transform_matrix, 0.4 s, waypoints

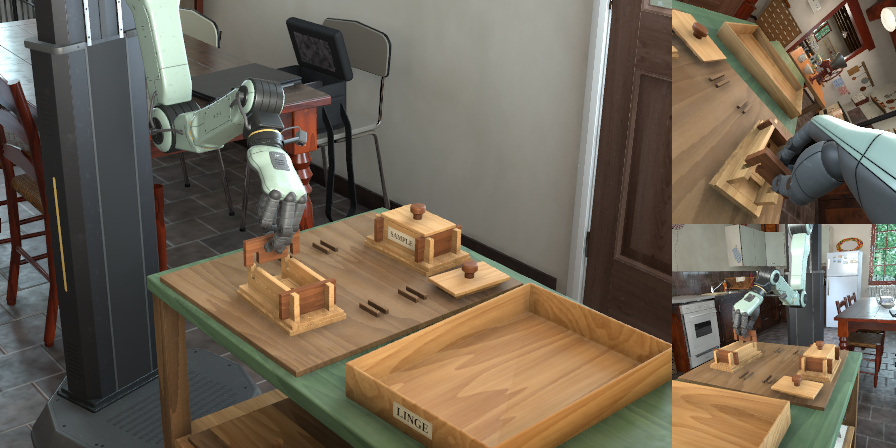R 576 -198 118, -8 -30 -95, 93 -36 4, 4, tips 19 43 149, 31 65 151, 9 66 150, -14 52 67. Base. Camera 1750 -1532 913, -56 73 -39, 79 61 0
matrix: 0.349 0.934 -0.078 0.576 0.885 -0.356 -0.300 -0.198 -0.307 0.036 -0.951 0.118; gripper: 0.004; thumb: 0.019 0.043 0.149; index: 0.031 0.065 0.151; middle: 0.009 0.066 0.150; ring: -0.014 0.052 0.067
base: 0.000 0.000 0.000

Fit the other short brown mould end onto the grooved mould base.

matrix: 0.350 0.934 -0.076 0.576 0.885 -0.357 -0.299 -0.198 -0.307 0.037 -0.951 0.108; gripper: 0.000; thumb: 0.025 0.068 0.140; index: 0.027 0.048 0.144; middle: 0.007 0.054 0.144; ring: -0.014 0.051 0.067
